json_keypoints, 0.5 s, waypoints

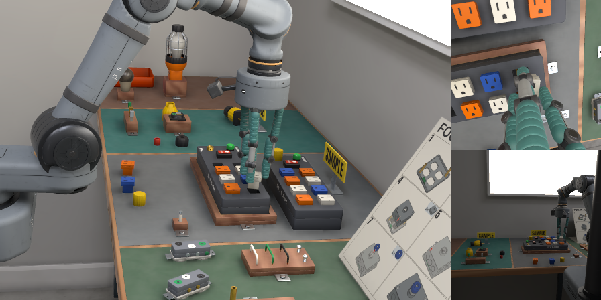R 572 55 914, -1 0 -100, 54 -84 0, 32. Base. Camera 229 -1182 1425, 21 91 -34, 98 -20 7
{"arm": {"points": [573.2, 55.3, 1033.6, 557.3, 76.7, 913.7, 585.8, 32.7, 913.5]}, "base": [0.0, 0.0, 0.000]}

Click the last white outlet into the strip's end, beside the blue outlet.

{"arm": {"points": [575.5, 63.2, 1028.6, 560.0, 76.7, 908.6, 589.3, 48.6, 908.5]}, "base": [0.0, -0.2, 0.000]}
